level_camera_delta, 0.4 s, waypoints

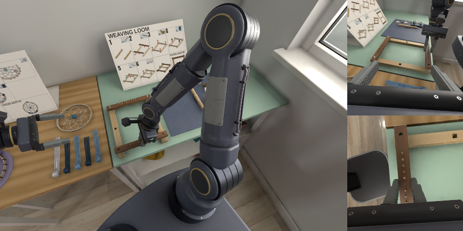R -136 646 302, -33 94 -12, -36 -1 93, 25. L -404 518 294, 79 41 46, 50 0 -87, 110. Base. Head -35 56. Camera 703, 0 83 56, 100 0 0

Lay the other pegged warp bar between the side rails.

R500510500500500500475 L500500500 B500500500 E500500
